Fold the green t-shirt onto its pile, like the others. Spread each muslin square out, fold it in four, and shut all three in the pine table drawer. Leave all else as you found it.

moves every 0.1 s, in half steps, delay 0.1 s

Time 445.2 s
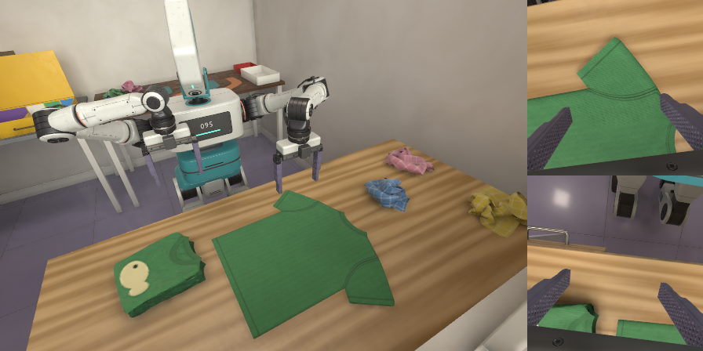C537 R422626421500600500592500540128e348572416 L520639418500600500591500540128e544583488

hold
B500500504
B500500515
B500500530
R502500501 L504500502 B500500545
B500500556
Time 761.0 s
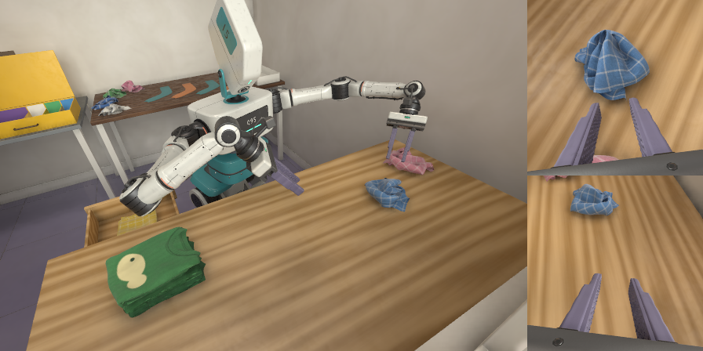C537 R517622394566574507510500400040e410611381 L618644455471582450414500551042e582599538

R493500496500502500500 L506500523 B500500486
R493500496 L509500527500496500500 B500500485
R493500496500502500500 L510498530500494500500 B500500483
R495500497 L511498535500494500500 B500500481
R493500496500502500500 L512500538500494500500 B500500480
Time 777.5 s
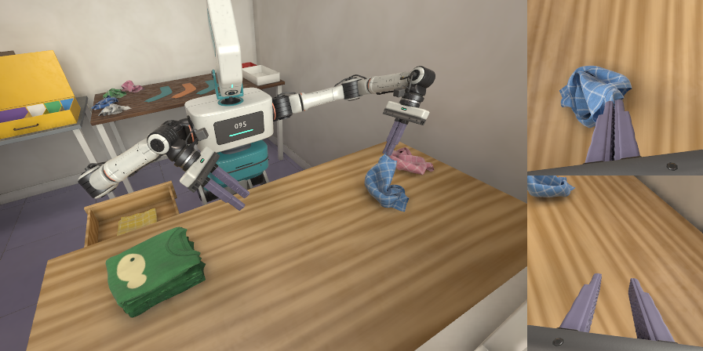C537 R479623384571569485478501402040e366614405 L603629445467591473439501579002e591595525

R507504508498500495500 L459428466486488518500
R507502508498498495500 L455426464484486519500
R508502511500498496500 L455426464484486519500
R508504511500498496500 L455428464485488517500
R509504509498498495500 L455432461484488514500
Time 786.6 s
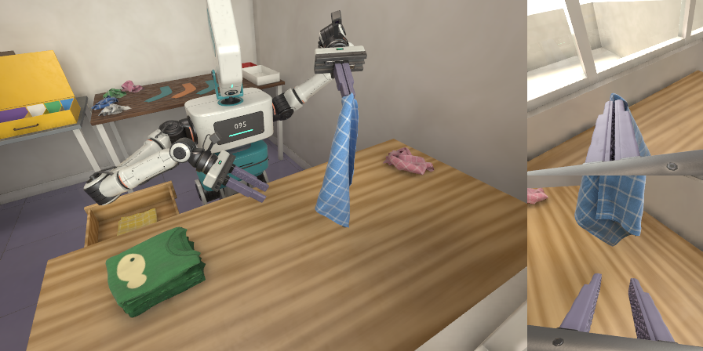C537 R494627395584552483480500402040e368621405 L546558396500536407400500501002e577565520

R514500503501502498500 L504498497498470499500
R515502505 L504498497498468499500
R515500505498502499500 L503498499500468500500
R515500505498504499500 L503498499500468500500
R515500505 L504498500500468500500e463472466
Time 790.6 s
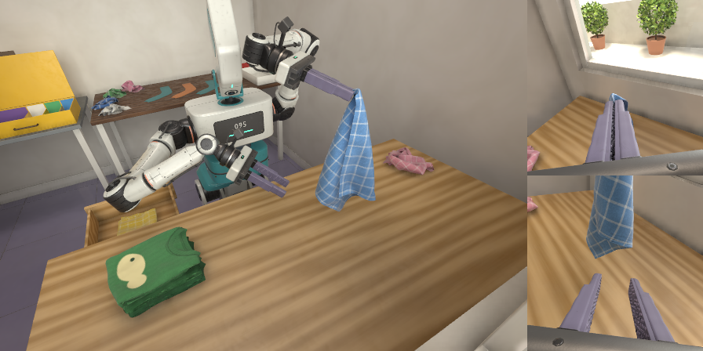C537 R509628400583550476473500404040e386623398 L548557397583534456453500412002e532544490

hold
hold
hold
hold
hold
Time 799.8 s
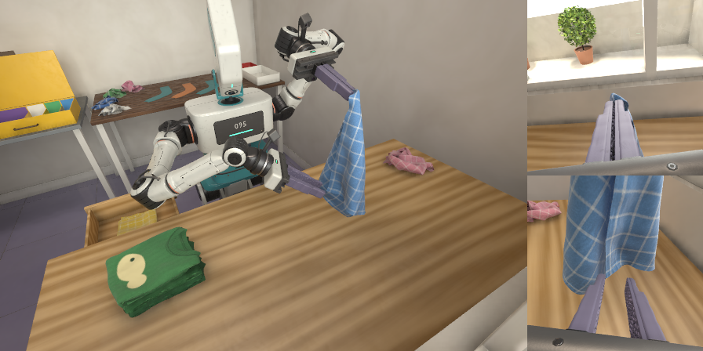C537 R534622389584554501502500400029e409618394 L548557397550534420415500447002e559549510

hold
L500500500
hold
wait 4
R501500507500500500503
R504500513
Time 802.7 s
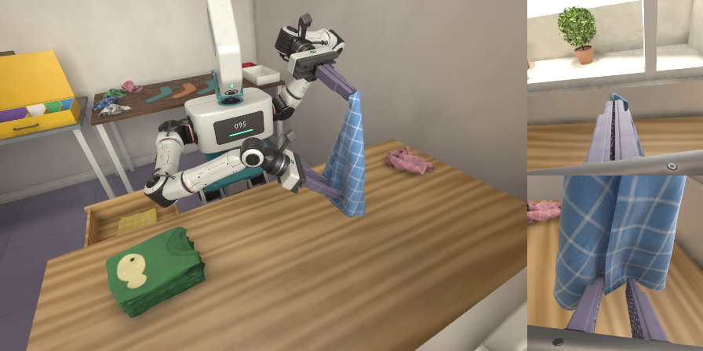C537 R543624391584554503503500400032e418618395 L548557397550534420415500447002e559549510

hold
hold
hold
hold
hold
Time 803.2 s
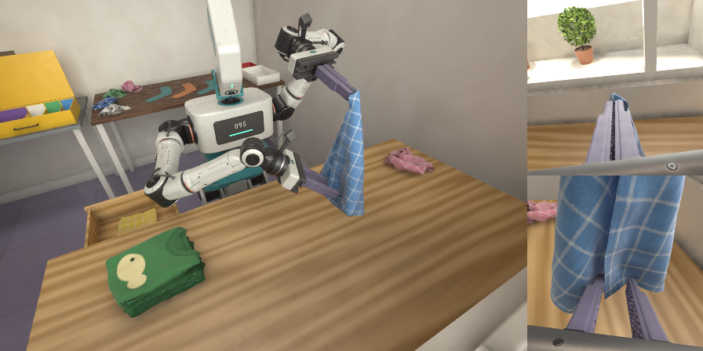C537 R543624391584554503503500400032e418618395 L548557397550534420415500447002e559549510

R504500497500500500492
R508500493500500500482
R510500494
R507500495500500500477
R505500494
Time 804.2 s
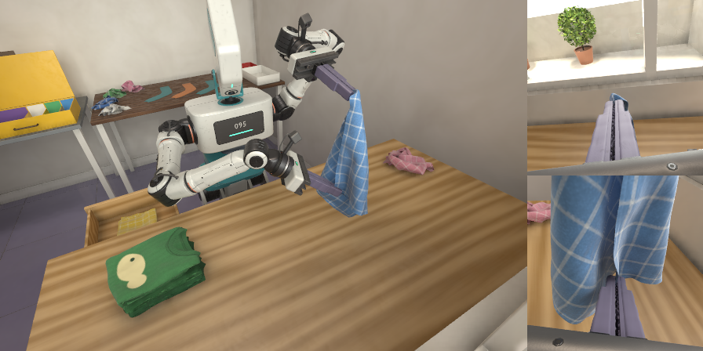C537 R546624389584555503503500400002e421617396 L548557397550534420415500447002e559549510

hold
hold
hold
hold
hold
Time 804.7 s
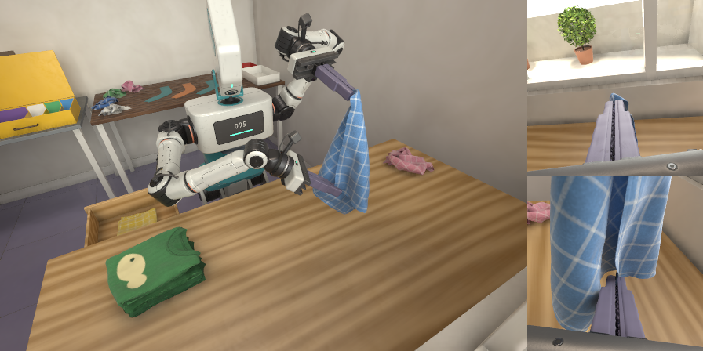C537 R546624389584555503503500400002e421617396 L548557397550534420415500447002e559549510

hold
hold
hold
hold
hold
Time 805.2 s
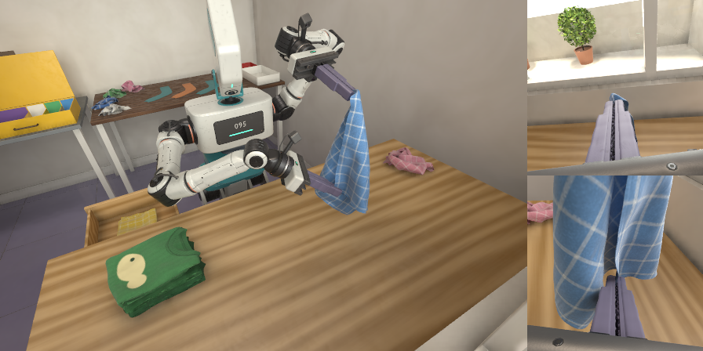C537 R546624389584555503503500400002e421617396 L548557397550534420415500447002e559549510

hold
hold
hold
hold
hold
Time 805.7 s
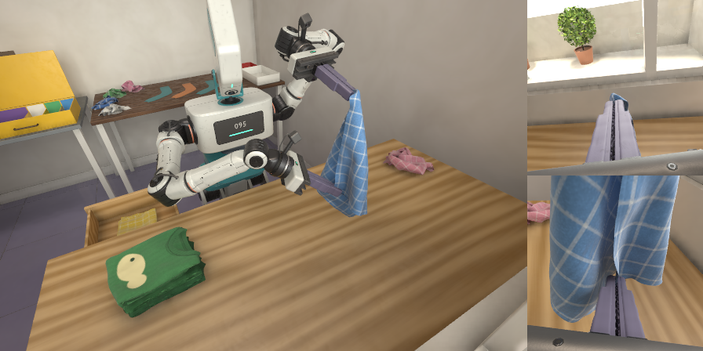C537 R546624389584555503503500400002e421617396 L548557397550534420415500447002e559549510

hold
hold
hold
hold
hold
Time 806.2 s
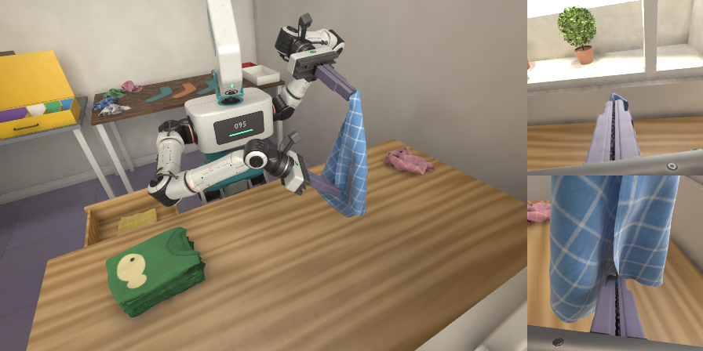C537 R546624389584555503503500400002e421617396 L548557397550534420415500447002e559549510

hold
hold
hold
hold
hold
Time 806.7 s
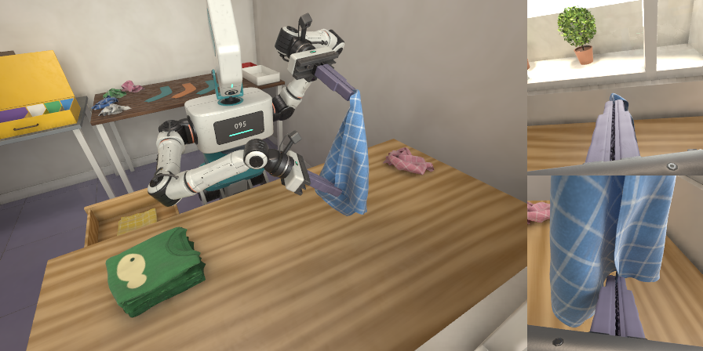C537 R546624389584555503503500400002e421617396 L548557397550534420415500447002e559549510

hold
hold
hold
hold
R491500500496500503500 L498502504501504498500
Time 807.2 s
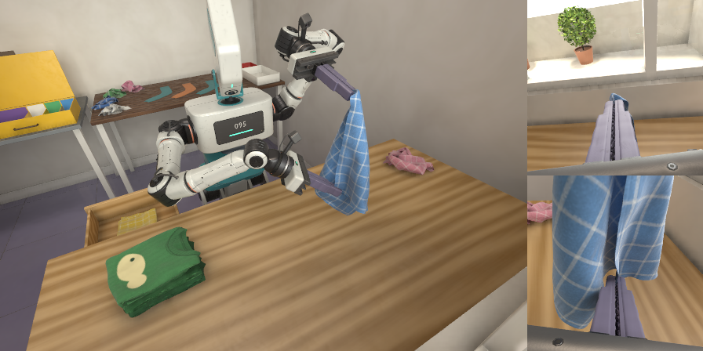C537 R546624389584555503503500400002e421617396 L548557397550534420415500447002e559549510

R480502499496500504500 L495506506504508496500
R474502498495500506500 L494508508508510493500
R471504499493500510500 L494510508508510493500e514512503
R467504499492500512500 L493512510509512491500e521518497
R463502497492498512500 L493512510512514490500e521516502
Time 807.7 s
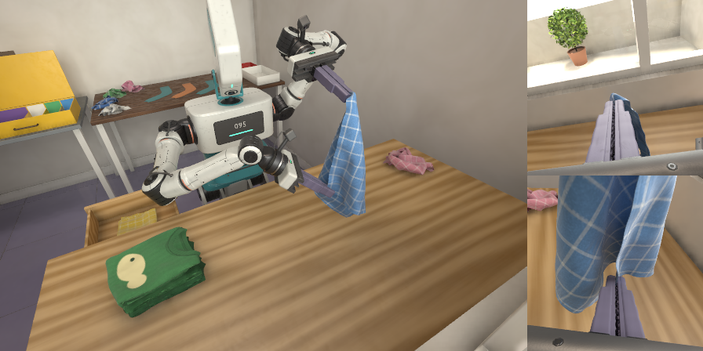C537 R540625389580559500503495400002e418616395 L547559399545536418411508454002e561551512

R459502497492498512500 L492512512512514490500
R454502497489500512500 L489514512512514490500
R448500496488500514500 L488516514513516488500
R444496496488498514500 L488516514515518488500
R442492495488498514500 L488516514515520488500
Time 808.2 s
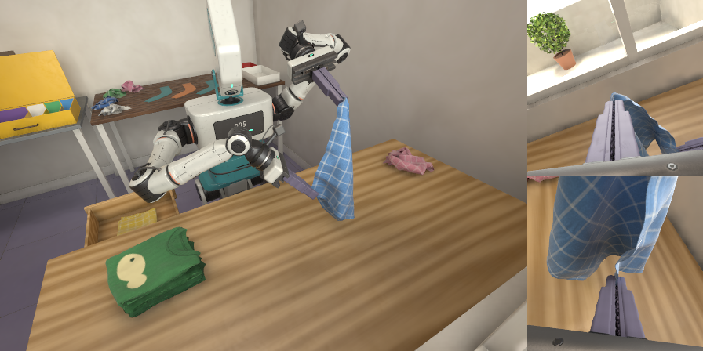C537 R527625388573568494505486401002e411612394 L544563403538541417407522469002e566554514

R439492496489500517500 L488518514516520486500
R435488496486500518500 L489518517516520486500
R431484494486498518500 L486518518516522486500
R428478495486498518500 L486518518517522484500
R428474495486500518500 L487520516517522484500
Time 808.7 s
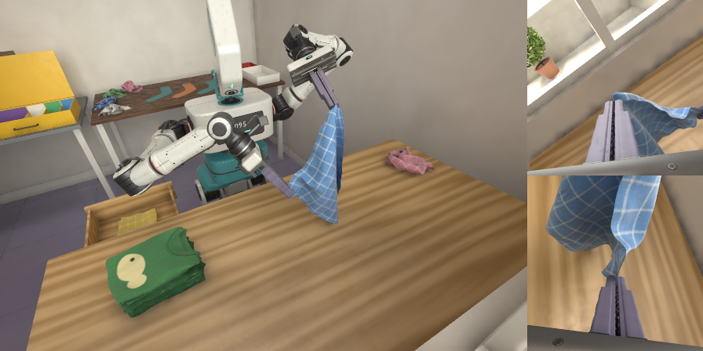C537 R509621387562577486509475404002e402605394 L541568407527549417408538492002e570557516

R428470495486500520500 L485520517519522485500
R428468497486498520500 L486520518519522485500
R431464499486498520500 L486520518517522484500
R435460501486500520500 L485520517517522484500
R440458503486500518500e485458512 L486520515519522485500
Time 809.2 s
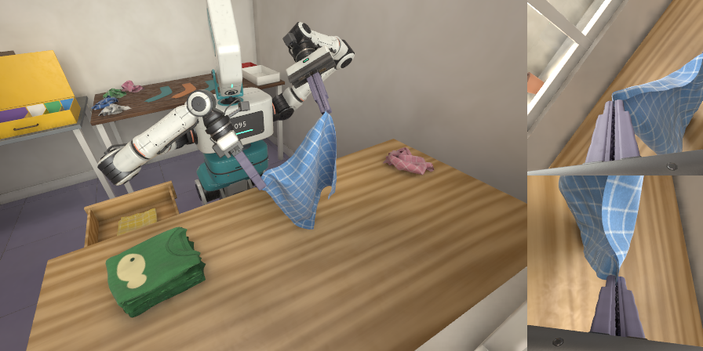C537 R490612386549584475515464408002e394596397 L537573412519559422416551518002e572559517

R443458502486500518500e488456514 L487518516519522485500
R448458505486500518500e490456515 L487518516517522484500
R453458508486498518500e489446521 L487518516516522486500
R457460510486498518500e485442526 L487518516516520486500
R461462510487500516500e486446527 L487518513516520486500
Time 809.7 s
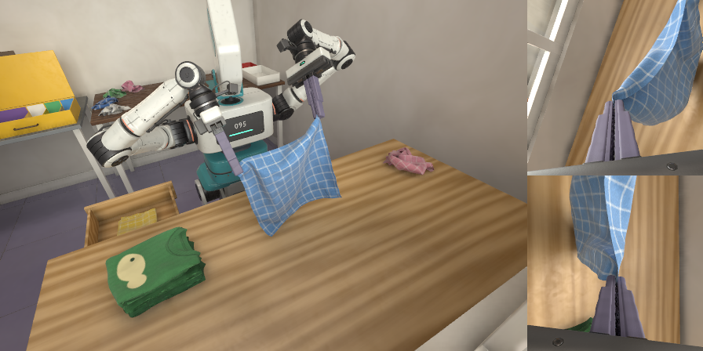C537 R477602387536586465522456413002e390584401 L534578416513568428428557541002e572560516

R466466510487500516500e491450527 L487516513516518486500
R470468510488500514500e493454528 L488516514515518488500
R474470511488500514500e493456528 L489514512513518488500
R477474511489498512500e493460528 L490512511513516488500
R479478510491498513500e495466524 L490512511513514488500
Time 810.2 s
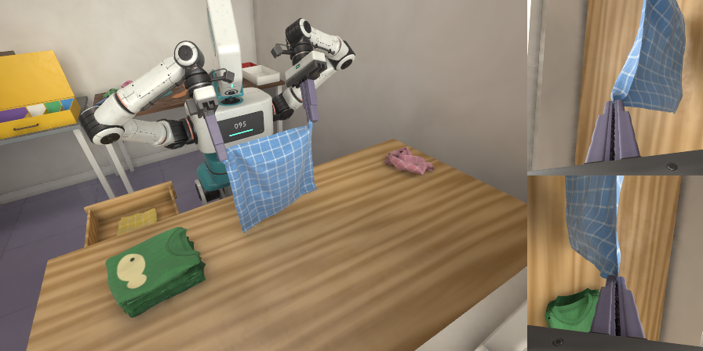C537 R467592391523586454530449419002e387571408 L530583420510577437447558562002e571559513

R482480509492500512500e498472521 L491512509512514490500
R487482509493500510500e499476520 L494512508509512491500
R487486507491500509500e497478519 L494510508508510493500
R487488507494500508500e498480517 L492508507508510493500
R490490506495500506500e497484514 L495506506507508495500
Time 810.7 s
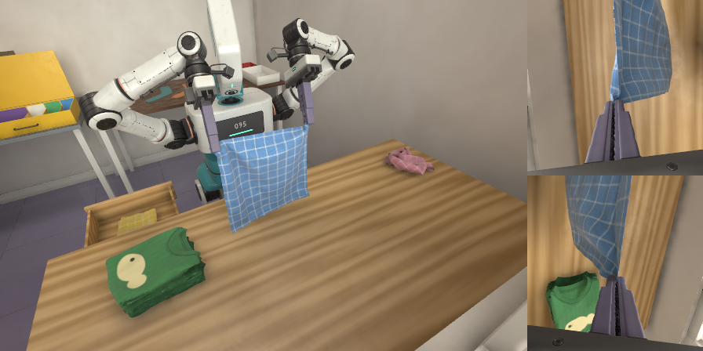C537 R462587393515584447535446424002e386563414 L528586422510582443459555573002e570558511

Re498492508 L498504504504504497500
R499498502
hold
hold
hold
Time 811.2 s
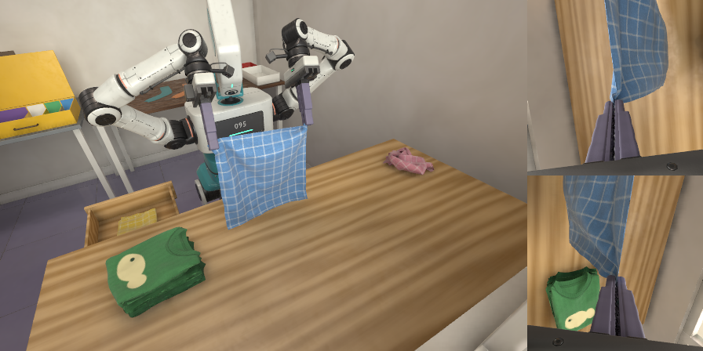C537 R462586394513583446536445424002e386561416 L527586423510583445462554575002e569558510

hold
hold
hold
hold
hold
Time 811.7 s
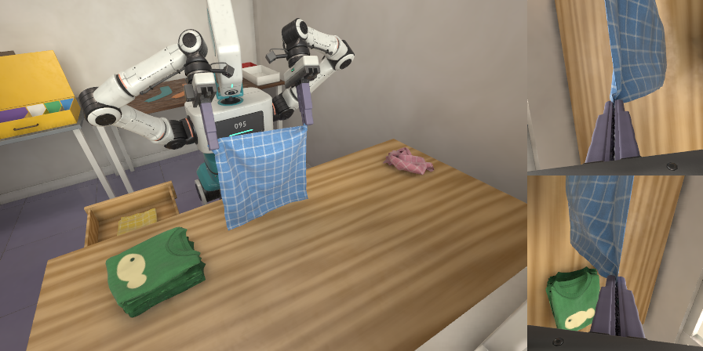C537 R462586394513583446536445424002e386561416 L527586423510583445462554575002e569558510

hold
hold
hold
hold
R505500487e497494505 L507500486498500499500
R511500470498500499500e497490510 L513498471496500498500
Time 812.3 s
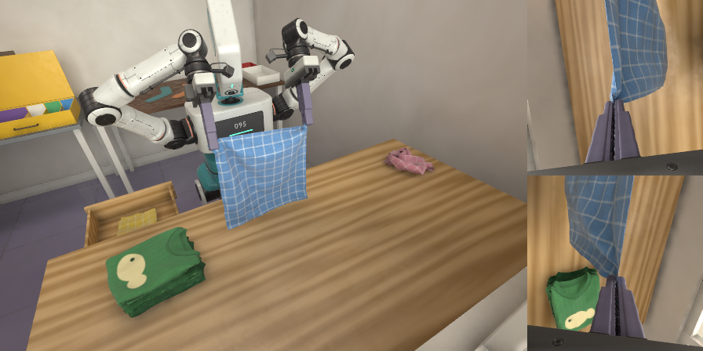C537 R462586394513583446536445424002e386561416 L527586423510583445462554575002e569558510

R516498459496498498500e503496504 L518498460496500498500
R517496453495498497500 L521498454496500498500
R519498445494500499500 L525498446495500497500e493500478
R524498438492500498500 L528498440495500497500e491500478
R527498433493500496500 L531498435493500496500
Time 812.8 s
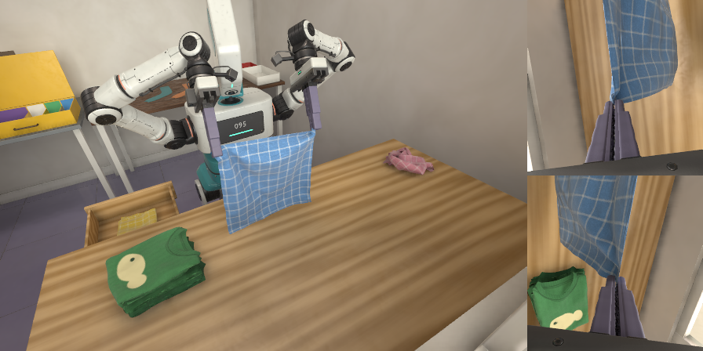C537 R465586384514582444536443426002e387560416 L531586413511581443463557574002e568558505

R528498427493500496500 L533498430493500496500
R529498425493500496500 L533498425493498496500
R532496424491498495500 L533498425491498495500
R533498422491498495500 L533498425491500495500
R533498422490500497500 L536498424491500495500
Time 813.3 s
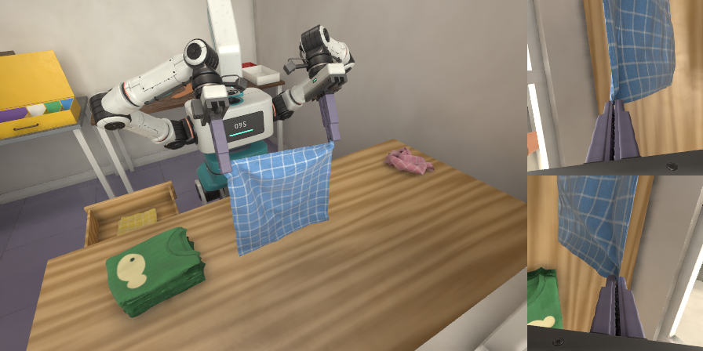C537 R474585363516578439535438430002e394563412 L541585392513578438464562570002e566560495

R533500425490500497500 L535500426491498495500
R532502429491500495500 L532502429490498497500
R529502434491500495500 L529502434490500497500
R527504438491500495500 L529504438493500496500e484510470
R524504445493500496500 L527504446493498496500
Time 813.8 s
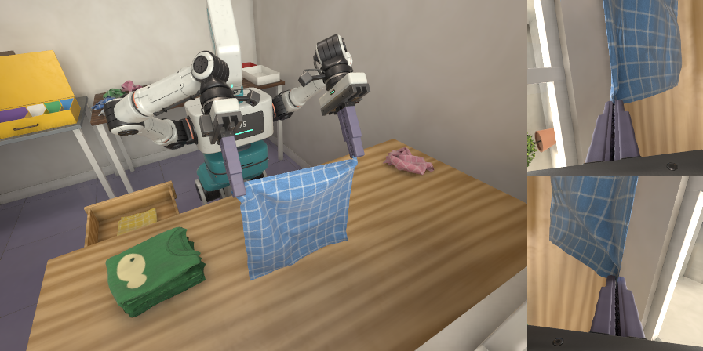C537 R482585343519573434533432434002e404566409 L549586373515573433466568565002e562565484

R521504450493498496500 L522504453493498496500
R518504460 L518504460495500497500
R514506469496500498500 L515506470496500498500
R505520489 L505520489
R495538509500500500500 L498538508500500500500
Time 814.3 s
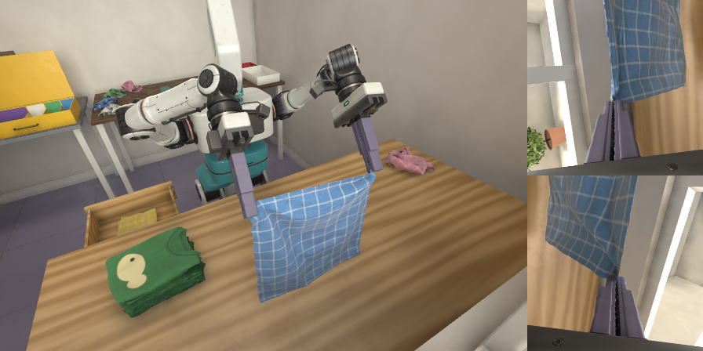C537 R488587331520570431532429437002e411569407 L555587361517569430467571562002e558567477

R488546523504500502500 L493544523504500502500
R486544531505500503500 L486544531506500501500
R482542540506500501500 L481542542506500501500
R476542548508500502500 L479540550508500502500
R476544553510500503500 L477542554511500501500
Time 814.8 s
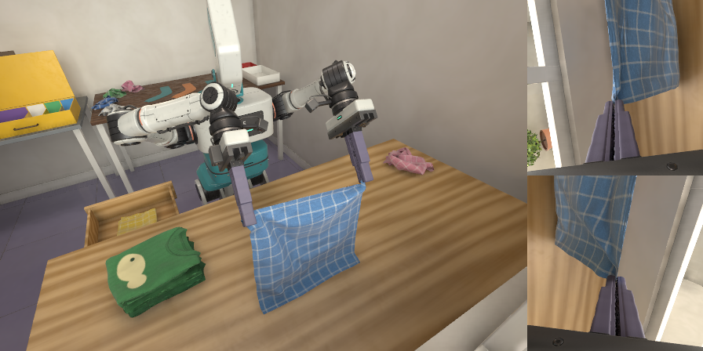C537 R485598337520571433532430436002e403572405 L552598367517571432467569564002e564569482

R477546554510500503500 L477548554511498501500
R476552553510500503500 L477554554511498501500e516498526
R475556554512500504500 L476554555512500504500e514498525
R475558554513500502500 L476556555512500504500
R475558554513500502500 L476558555513500502500
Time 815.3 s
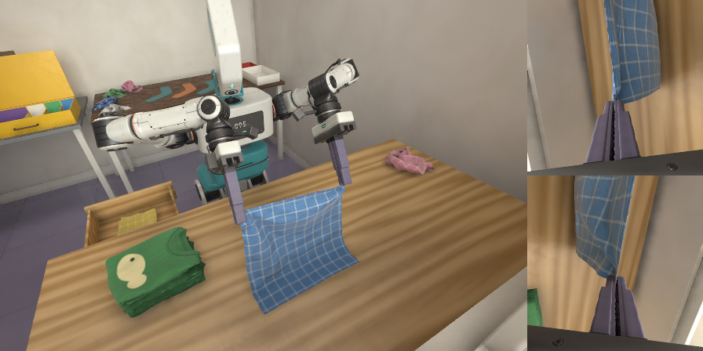C537 R479612352519577439534437431002e393575404 L546612381516577438465563569002e570569489

R475560554512500504500 L476560557513500502500
R476562557512500504500 L477562558513500502500
R476564555512500504500 L478564556513498502500
R476564553513500502500e477514502 L477564554513498500500
R476564553514500503500 L476564553513500500500
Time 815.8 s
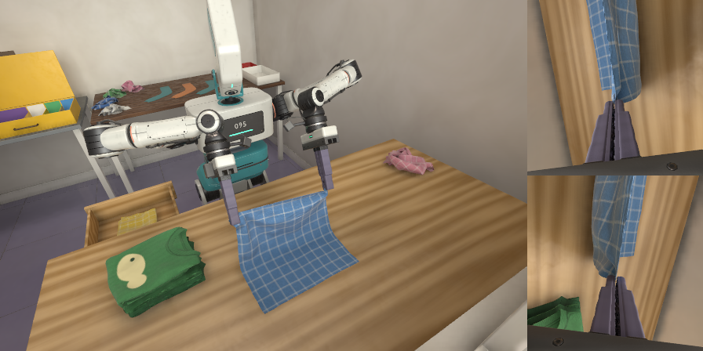C537 R472628367517583447535444425002e386581403 L539628397515583446464555575002e574571494

R476562553513500502500 L477562554513500502500e505504503
R476562551512500504500 L478560552513500502500
R476558551512498504500 L479556550513500502500
R477556549513498502500 L480556548513498502500
R479552546511500501500 L480554548511498501500
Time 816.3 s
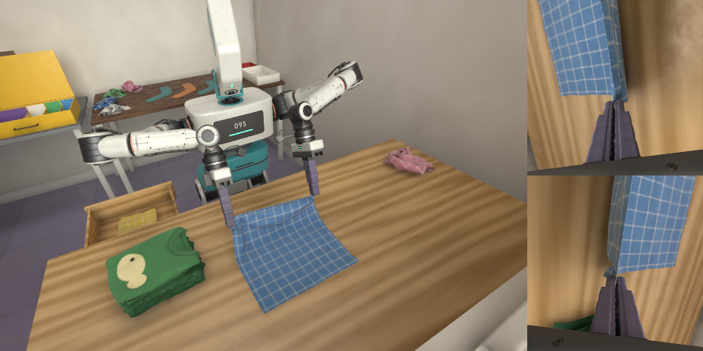C537 R466645381515589456537454419002e380585403 L533645411514588455464547581002e575573494

R480550544510500503500 L481550546512500499500
R482546545510500503500 L483546543512500499500
R481542542511500501500 L481542542511500501500e496502491
R483538538509500500500 L482538540509500500500
R484534537508500502500 L483532538507500499500
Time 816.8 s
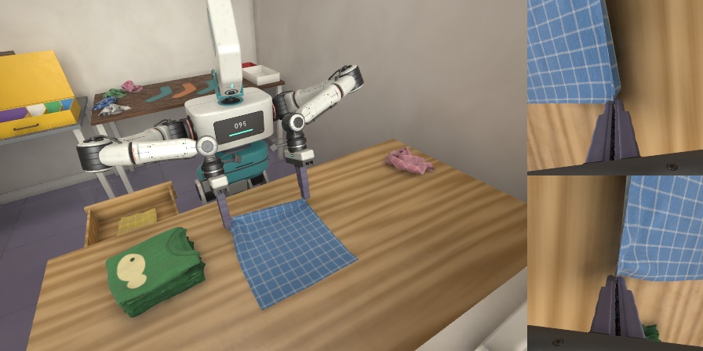C537 R461657392514592463537461416002e377591403 L528657422514592464463539584002e575575492

R486528533506500501500e495504502 L487528534506498501500
R490516520 L493516519
L499504506503500499500
R497502501502500501500
L500500500
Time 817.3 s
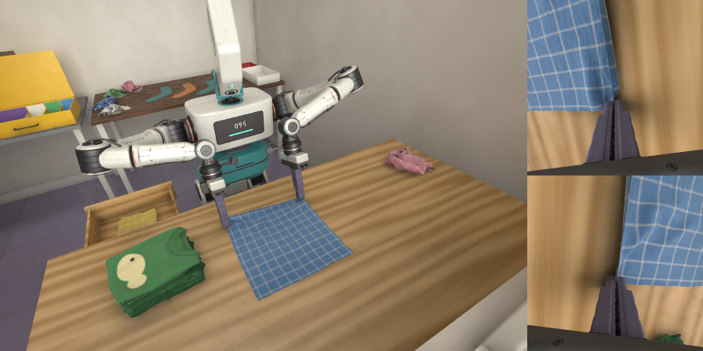C537 R457664400514594468538465414002e375592403 L525664430514594468462535586002e575576490

L500500500500500500500
hold
R501500498502500501512 L502502501502500501512
R500502496507500504500 L503504499507500504500
R500504496514500507526 L502504496513500505526
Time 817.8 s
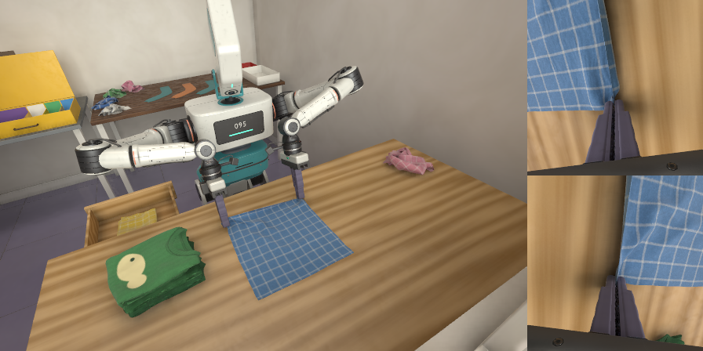C537 R457664400514594469538466414002e375592403 L525664430514594469462534586002e575576490

R497502505518500509500 L499500502517500506500
R494502517518500509512 L495496511517500506517
R494496517513500505500 L494492512512500506500
R495488513510498503504 L494486508509500505504
R499474506509498505500 L497474505509500505500
